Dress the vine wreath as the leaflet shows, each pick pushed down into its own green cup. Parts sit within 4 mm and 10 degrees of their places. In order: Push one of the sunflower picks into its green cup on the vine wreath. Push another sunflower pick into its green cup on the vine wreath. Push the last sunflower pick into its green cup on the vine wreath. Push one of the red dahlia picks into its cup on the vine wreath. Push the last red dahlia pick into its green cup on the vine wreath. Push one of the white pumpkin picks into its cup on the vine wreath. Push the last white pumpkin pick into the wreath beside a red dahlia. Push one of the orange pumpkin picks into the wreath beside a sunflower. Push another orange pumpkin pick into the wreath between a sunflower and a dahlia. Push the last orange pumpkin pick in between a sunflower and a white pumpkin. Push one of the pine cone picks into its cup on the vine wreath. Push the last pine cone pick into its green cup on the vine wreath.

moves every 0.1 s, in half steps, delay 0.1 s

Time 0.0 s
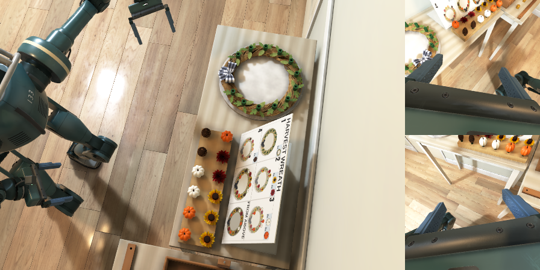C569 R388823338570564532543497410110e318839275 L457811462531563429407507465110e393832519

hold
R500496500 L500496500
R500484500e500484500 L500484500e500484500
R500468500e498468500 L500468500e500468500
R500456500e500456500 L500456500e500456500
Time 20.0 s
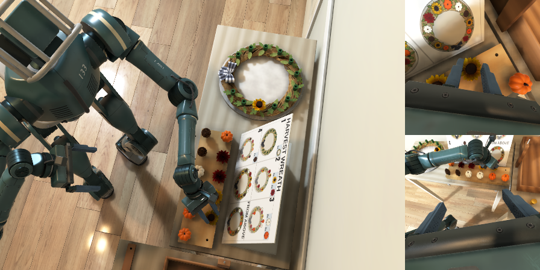C569 R420798341576564513519497402110e336814297 L503869317538581454422500437035e478829418

L500512500
L500504500
hold
L500504500502500500493
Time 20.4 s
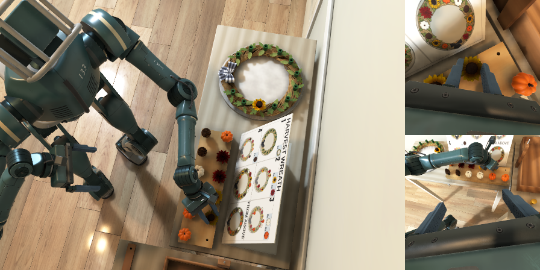C569 R420798341576564513519497402110e336814297 L503871317538580454422500437035e478830418

hold
L500504502500500500493
hold
L502506500502500500493
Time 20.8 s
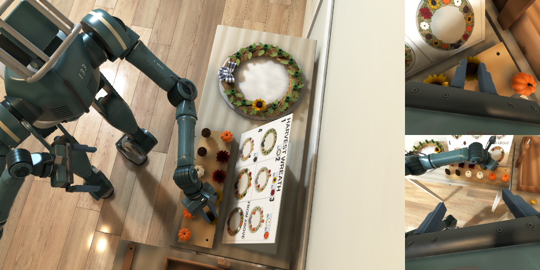C569 R420798341576564513519497402110e336814297 L503871317538580454422500437023e478830418

L502506500502500500500
L502506500502500500493
hold
hold
L500480502
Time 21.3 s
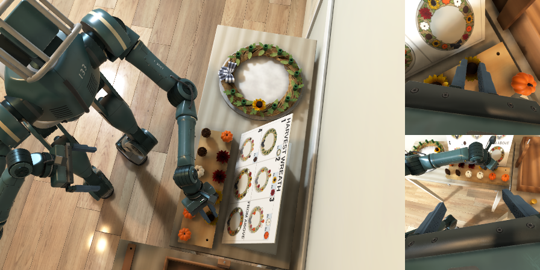C569 R419798341576564513519497402110e336814297 L503871317538580454422501437022e478830417

L501452502
L500418508
L499406522
L499424555500494500500
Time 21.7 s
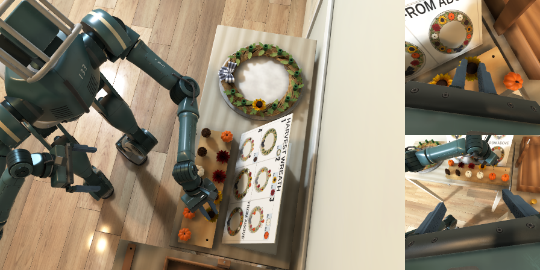C569 R420798341576564513519497402110e336814297 L503858319538581454422501437022e480827418

L502456589500488500500
L502484607500488500500
L501498611500488502500
L500506613501488502500
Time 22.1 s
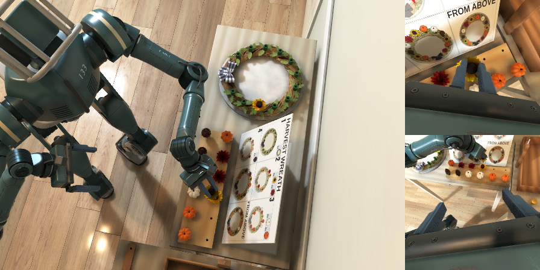C569 R420798341576564513519497402110e336814297 L503849338541580457427501432022e487825431

L502506615502488500500
L508506615502488500500
L515504612500488500500
L525504613500488500500
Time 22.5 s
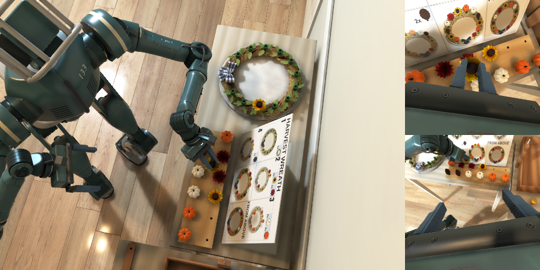C569 R420798341576564513519497402110e336814297 L505850362545580461433501425022e490827452

L532504610501488502500
L539504606501486502500
L548504604500484500500
L557504600500484500500
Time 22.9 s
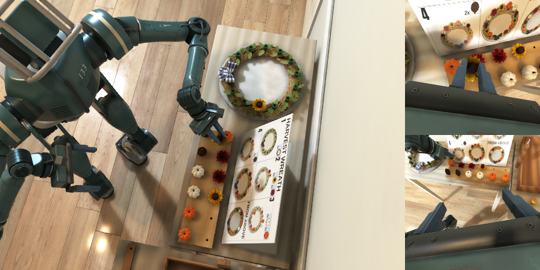C569 R420798341576564513519497402110e336814297 L512851386548581465441500419022e490823476

L562502595500484500500
L569502592502484500500
L572502587502486500500
L575502585500486500500
